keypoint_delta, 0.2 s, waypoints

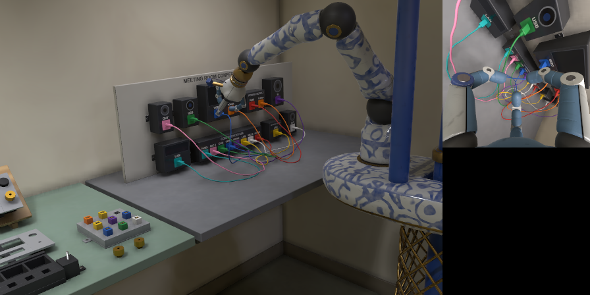R -7 274 1562, -37 71 61, 49 -41 77, 37, tips 0 -26 133, 23 13 132, -23 14 133. Base. Camera 526, -1 26 97, 100 5 0

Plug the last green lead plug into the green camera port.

R553500481500502497505499504t500500500i500500500m500500500
